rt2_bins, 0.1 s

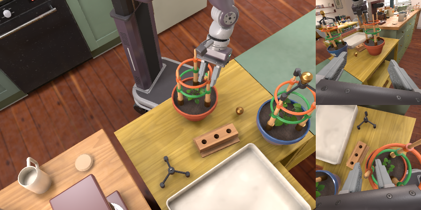R 421 -389 1058, -2 -48 -88, -100 5 -1, 32. L 326 62 1042, 17 -97 -18, -94 -10 -32, 94. Base. Camera 623 -911 1876, -33 39 -86, 88 46 -12

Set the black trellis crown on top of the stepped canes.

0 128 131 131 128 128 128 167 128 128 128 128 128 128 0 128 128 128
